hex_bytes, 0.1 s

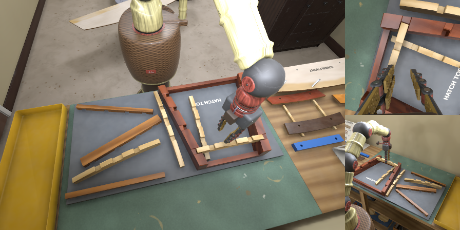R 194 550 254, 0 100 1, -55 -1 84, 36. Base. Camera 684, 1 86 51, 100 -1 0

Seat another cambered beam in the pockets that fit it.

806857801800801726B96800800800
